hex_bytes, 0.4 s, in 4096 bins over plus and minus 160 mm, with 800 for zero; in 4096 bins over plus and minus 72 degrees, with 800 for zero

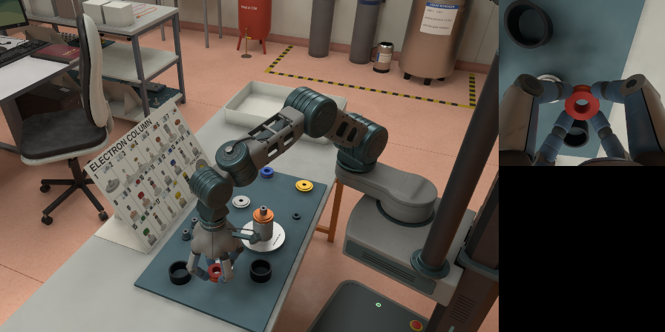R -79 802 657, 0 100 0, -86 0 -51, 38, tips 0 -29 157, 29 0 157, 0 29 157, -28 0 157. Camera 890, 0 59 80, 100 0 0

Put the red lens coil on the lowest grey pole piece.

66B4A05D1800800800DA9800800800800800800800800800800800800
